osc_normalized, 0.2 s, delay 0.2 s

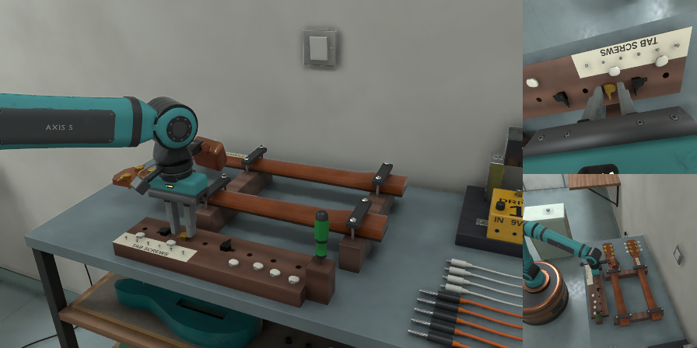R 617 -357 57, 0 0 -100, 4 100 0, 26. Base. Camera -72 -845 555, 83 37 -42, 39 -92 -4

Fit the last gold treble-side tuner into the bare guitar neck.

[0.002, 0.002, -0.007, 0.000, 0.000, 0.000, 0.52, 0.000, 0.000, 0.000]
